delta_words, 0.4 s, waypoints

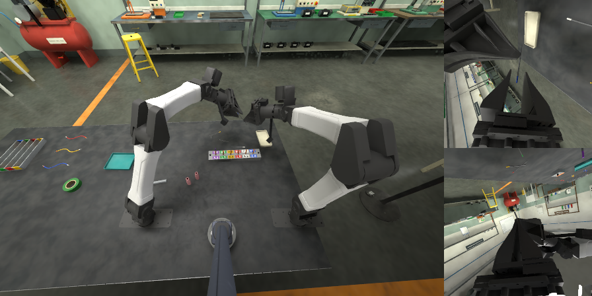R 113 471 534, -79 39 48, -56 -11 -82, 1. L 81 457 560, 79 57 24, -61 77 17, 26. Head 0 52. Camera 638, 0 79 62, 100 0 0

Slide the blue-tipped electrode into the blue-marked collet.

R right 0 tipaway 0 close 1 L right 1 up 2 away 1 tipaway 0 close 26 E500499
